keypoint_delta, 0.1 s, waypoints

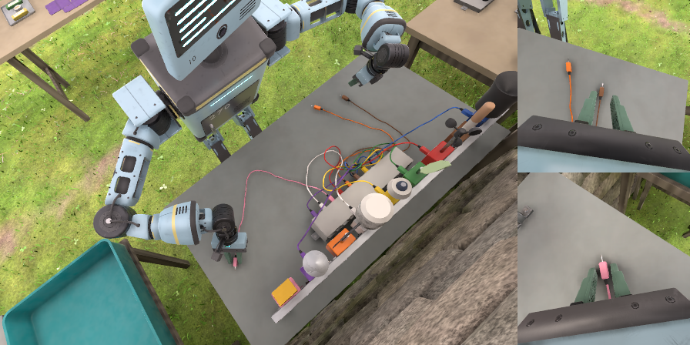R -235 952 92, -2 87 -50, -100 -1 2, 26. L 244 837 734, -33 87 37, 74 0 67, 26. Base. Camera 972, -14 90 40, 99 16 0

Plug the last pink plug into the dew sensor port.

R500504498500500501500500501 L500500500499500500500500499 B500500500
